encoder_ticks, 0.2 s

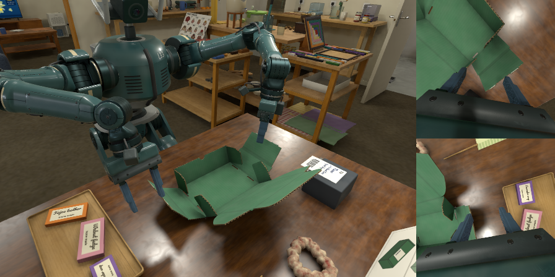R joints 119 53 -119 104 -90 65 -126, 528 -263 887, 36 3 -93, -7 -100 -6, 59. L joints 115 31 -116 81 -63 76 -110, 537 159 900, 2 -13 -99, -47 87 -12, 83. Torso joints 258. Base. Camera 911 -437 1314, -61 58 -54, 68 73 2
3403,2654,692,3230,1029,2791,614,59,3354,2405,729,2967,1337,2915,799,83,258,0,0,2048

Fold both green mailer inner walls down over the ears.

3405,2737,645,3341,812,2731,716,59,3360,2353,693,2953,1366,2902,1101,89,258,0,0,2048
